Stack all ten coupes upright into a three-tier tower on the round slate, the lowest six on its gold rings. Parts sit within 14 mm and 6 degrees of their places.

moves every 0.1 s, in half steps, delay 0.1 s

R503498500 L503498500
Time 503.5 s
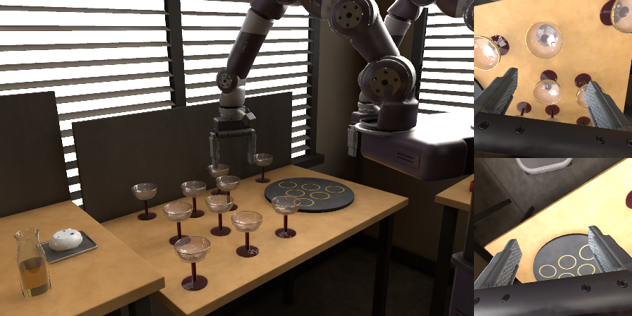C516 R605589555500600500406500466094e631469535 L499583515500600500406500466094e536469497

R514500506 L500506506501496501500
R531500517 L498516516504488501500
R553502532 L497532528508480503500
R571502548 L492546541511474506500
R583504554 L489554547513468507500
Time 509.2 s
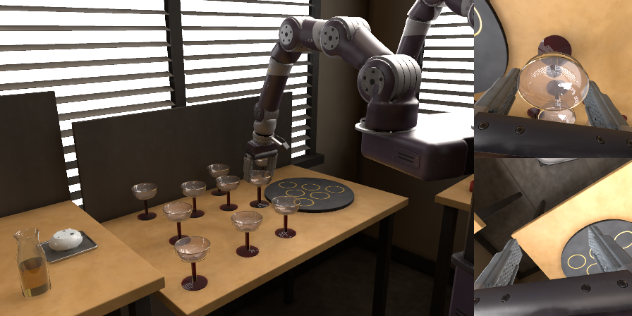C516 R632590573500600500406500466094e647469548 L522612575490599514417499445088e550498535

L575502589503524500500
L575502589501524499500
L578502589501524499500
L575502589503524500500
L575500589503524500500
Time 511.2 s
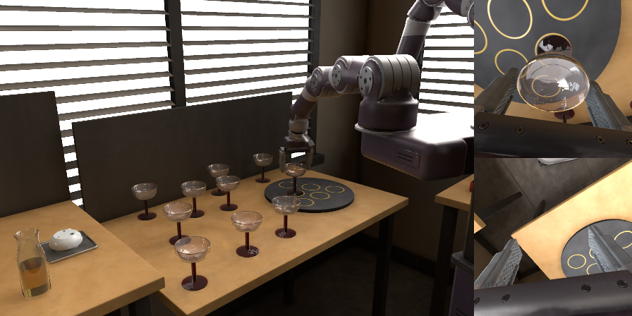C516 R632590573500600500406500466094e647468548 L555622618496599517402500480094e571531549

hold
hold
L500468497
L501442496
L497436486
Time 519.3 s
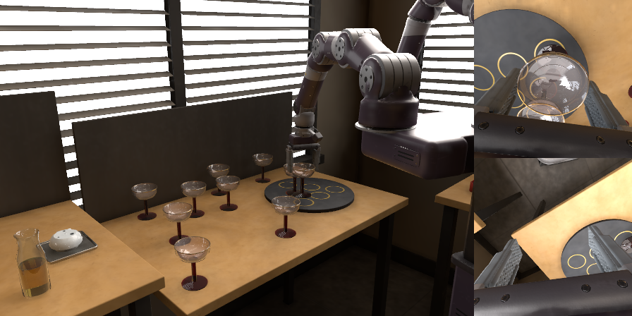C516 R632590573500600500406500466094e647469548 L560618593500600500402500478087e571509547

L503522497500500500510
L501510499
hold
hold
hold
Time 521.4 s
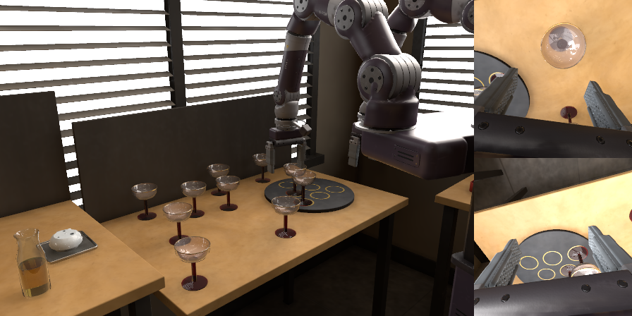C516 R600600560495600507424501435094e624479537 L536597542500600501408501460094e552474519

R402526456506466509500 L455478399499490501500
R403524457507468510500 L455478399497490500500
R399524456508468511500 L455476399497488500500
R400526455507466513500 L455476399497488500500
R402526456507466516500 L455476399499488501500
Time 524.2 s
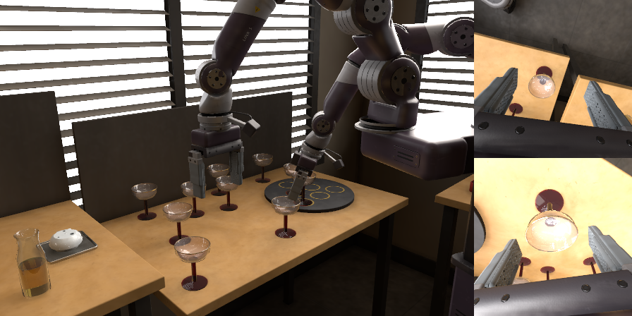C516 R546614538467594509474500403094e604502522 L492576447501600500428500430094e536464459

R498556507
R489554508 L503498500
R476534510
R469516511
R473506509
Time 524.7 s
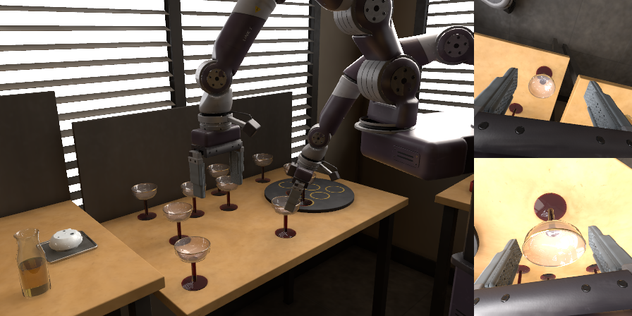C516 R542625540467594508474500403094e601515523 L492576447501600500428500430094e536464459

R484500504
hold
hold
R503498500500502500481
hold
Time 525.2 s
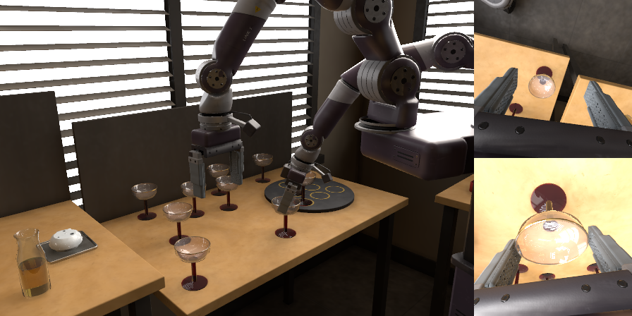C516 R539626540467594509474500403094e601517523 L492576447501600500428500430094e536464459

hold
hold
R503492500
R506468503
R511438509501498501500
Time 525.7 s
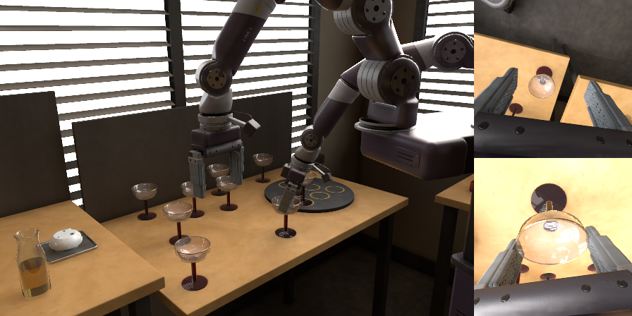C516 R539623541467594509473500404088e601515523 L492576447501600500428500430094e536464459

R521410516
R534398523500496500500
R546400536499496499500
R557414550499494499500
R564430563500494500500
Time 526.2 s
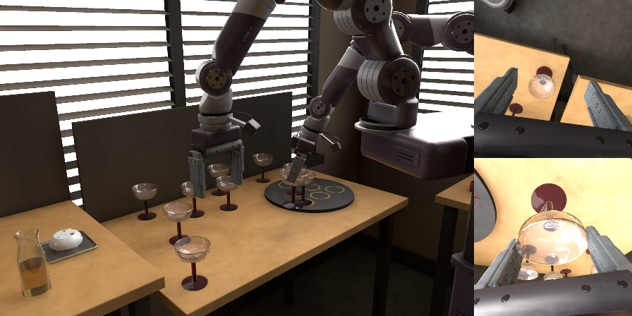C516 R548599549466594508477500403088e610491528 L492576447501600500428501430094e536464459

R570446575500492500500
R571460585499492499500
R569466592499492499500
R565470596501492499500
R558472600501492499500
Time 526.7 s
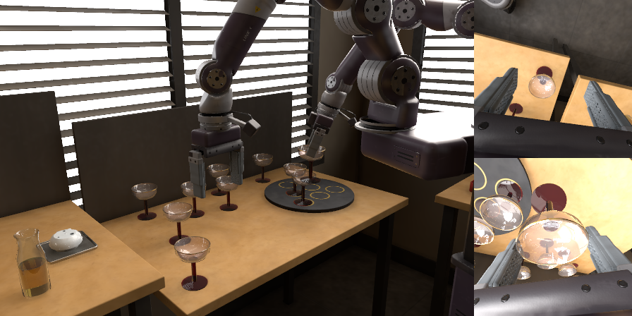C516 R565589571466594505484499401088e623483540 L492576447501600500428501430094e536464459

R549470603501492499500
R544472605500492500500
R535484608501492501500
R529502608503492500500
R521538591503492500500
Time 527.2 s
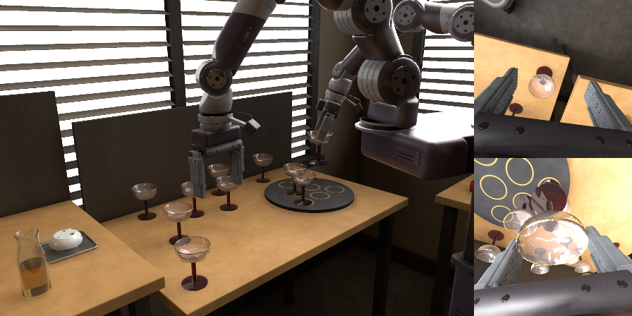C516 R576585599466594502493499400088e631488555 L492576447501600500428500430094e535465458

R513570571
R506596544501498501500
R503604520
R501594504
R503574500
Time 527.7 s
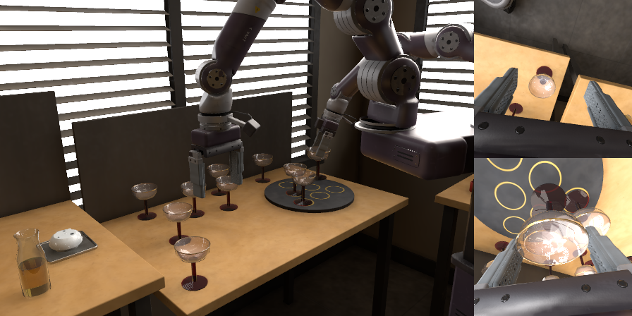C516 R577608610466594501496499400088e630512565 L492576447501600500428500430094e536465458

R503542497
hold
R501498499
hold
R504498499
R511508497
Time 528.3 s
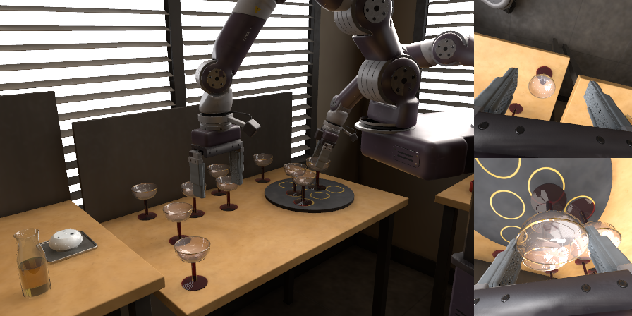C516 R577614610466594501495500400088e629516565 L492576447501600500428500430094e536465458

R518518496
R516526496
R507528499e499522504
R501526499e494524506
R501520499500500500510
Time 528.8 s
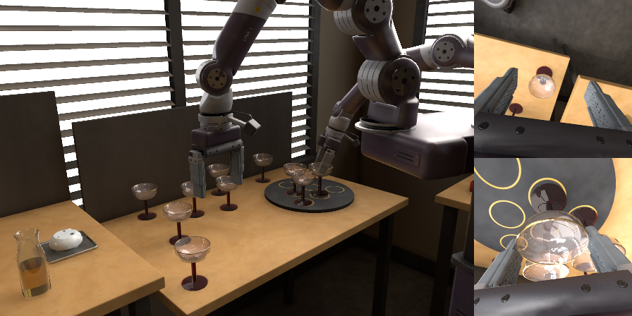C516 R580621609466594501495500400088e630521566 L492576447501600500428500430094e536465459

R503510497
hold
hold
hold
hold
R501470499
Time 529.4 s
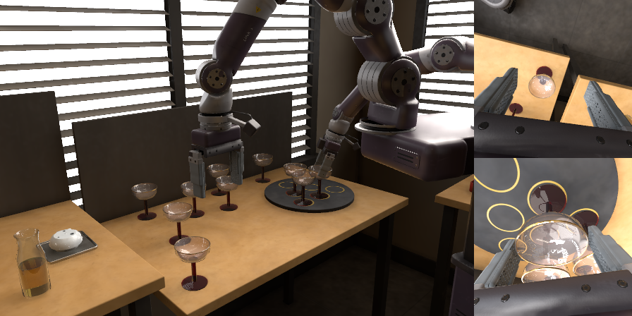C516 R580623609466594501495500400094e630522566 L492576447501600500428500430094e536465459

R504442499
R523434495501506499500
R543438489500512497500
R568440484500518494500
R589440480499524493500
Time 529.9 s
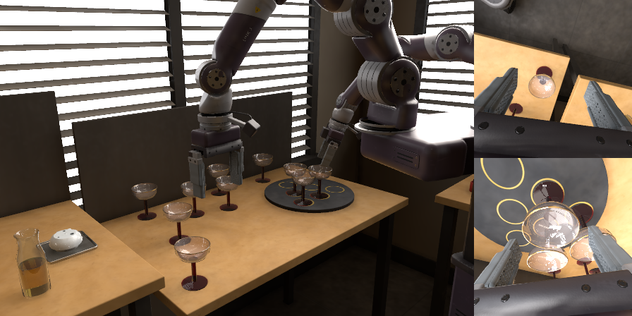C516 R585609608467594504489500401094e634503564 L492576447501600500428500430094e536465459

R604444478497530491500
R608450476496532490500
R609456475496530490500
R611460473494530491500
R612460475494532491500
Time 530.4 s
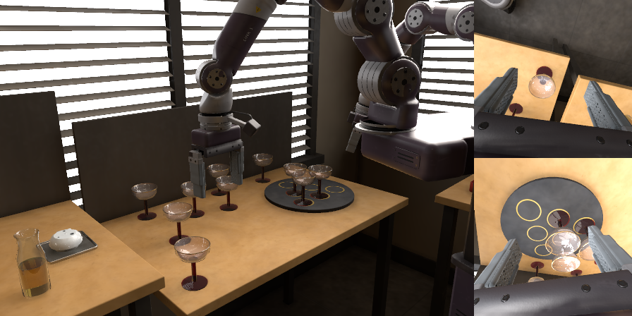C516 R612595602476596510463500407094e647482559 L492576447501600500428500430094e536465459

R615458475496532490500
R614460473494532491500
R611460473494532491500
R614460473493532490500
R614458473492532491500
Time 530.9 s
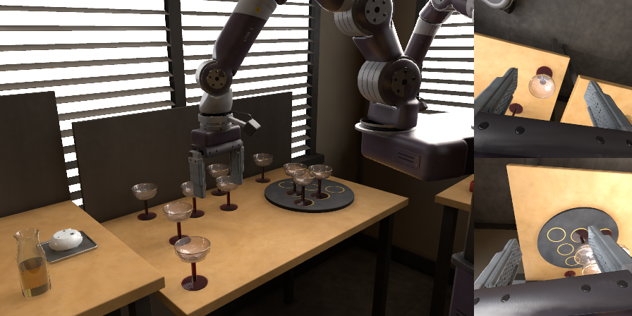C516 R641584595485598512438500422094e662467552 L492576447501600500428500430094e536465459

R612460475492530491500
R612460475493532493500
R614458473493532493500
R612456475492532491500
R612456475490532493500
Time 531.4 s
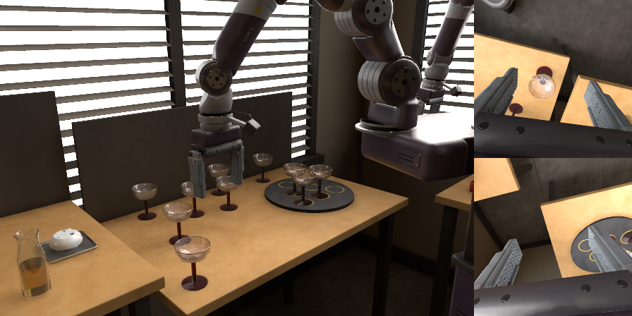C516 R670573588494599509418500443094e676458542 L492576447501600500428501430094e536465459

R609456475492532494500
R609454475492532494500
R606454475492530494500
R591460479492526494500
R572468486493520496500
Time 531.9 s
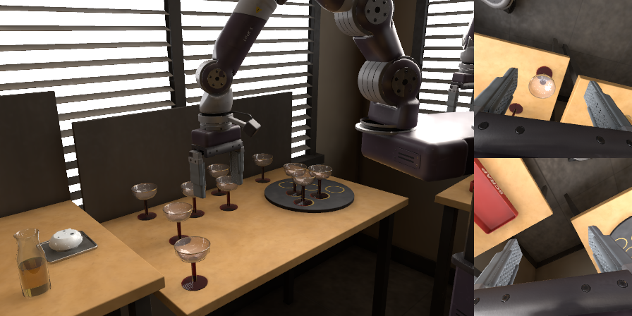C516 R697561582498600503405499468094e685453534 L492576447501600500428501430094e536465459

R544482491494512497500
hold
hold
hold
hold
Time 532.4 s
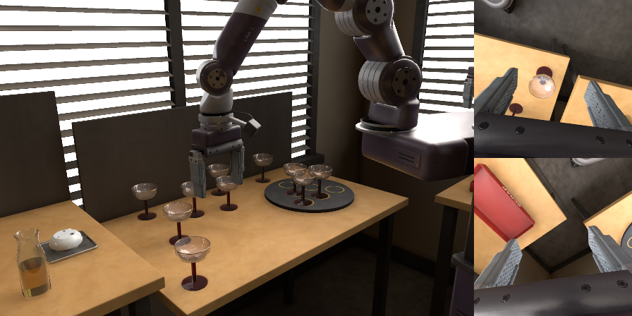C516 R704558580500600500403500475094e687452533 L492576447501600500428500430094e536465459

hold
B507502500
B518504500
B530507500
B541510500
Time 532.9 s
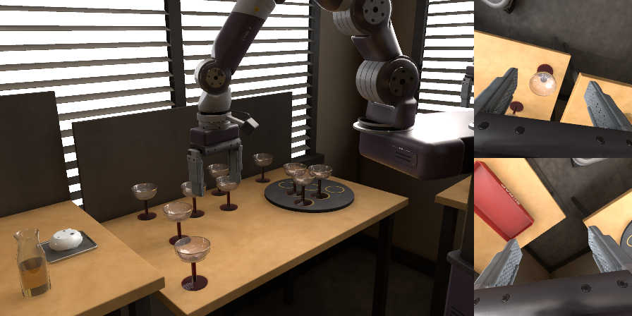C516 R702558585500600500403500475094e683452539 L489575451500600501428501430094e532465465

B550513500
B558515500
B562515500
B562515500
B560515500
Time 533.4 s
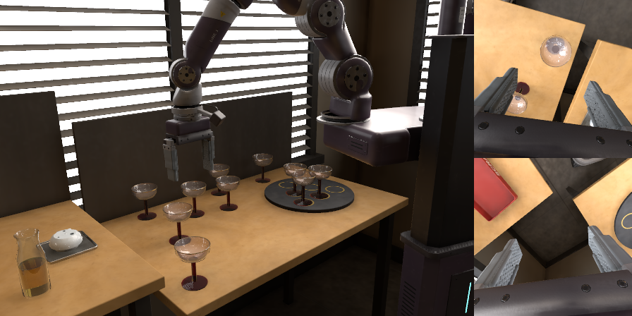C516 R683558612500600500403500475094e665452565 L471576479501600500428500430094e514465491

B555514500
B548512500
B538509500
B527506500
B515503500
